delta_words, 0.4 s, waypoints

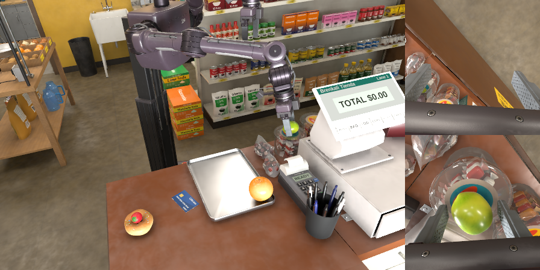R 282 587 894, 24 97 -10, 39 0 92, 66. L 168 328 1167, 0 100 0, 46 0 89, 110. Camera 698, -4 55 83, 100 8 0

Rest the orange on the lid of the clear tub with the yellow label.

R left 18 up 50 tipaway 0 open 34 L right 0 tipaway 0
